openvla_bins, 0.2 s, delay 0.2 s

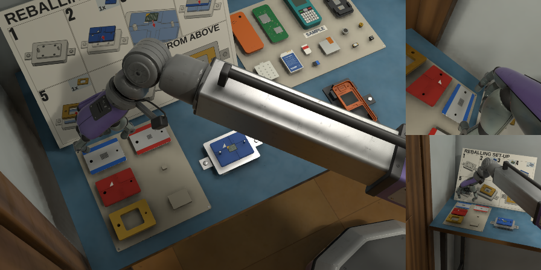R -192 16 955, -2 41 91, -91 36 -19, 38, tips 15 8 115, 15 86 116, 7 36 87, -9 31 78, -18 32 70. Base. Camera 931, 4 -42 -91

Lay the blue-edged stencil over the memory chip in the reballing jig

127 128 128 127 129 127 103 128 128 128 128 128 128 128 128 128 128 128 128 128 128 128 128 128 128
